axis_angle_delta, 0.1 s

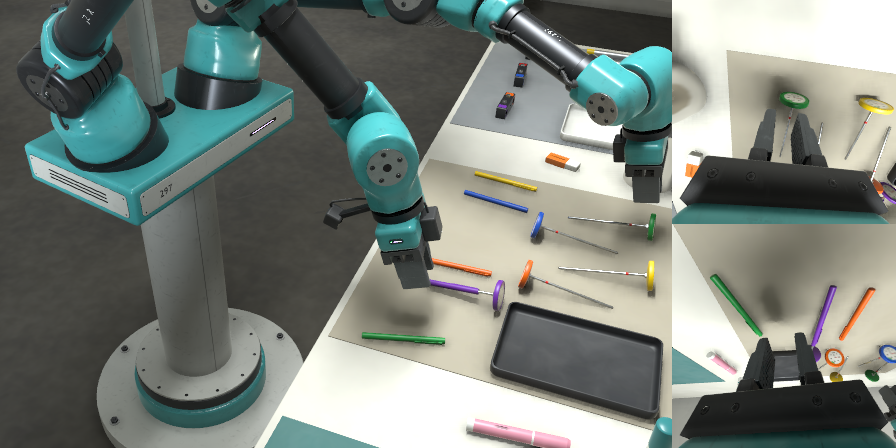R 689 -213 79, 28 10 -95, -36 93 -1, 28. L 901 170 80, 24 4 -97, 15 -99 0, 23. Camera 1032 -944 750, -44 67 -59, 84 55 1

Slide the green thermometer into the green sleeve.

right position: -0.7 -4.5 0.1; rotation: -0.17 0.36 0.92 4.6
left position: 0.0 0.0 0.0
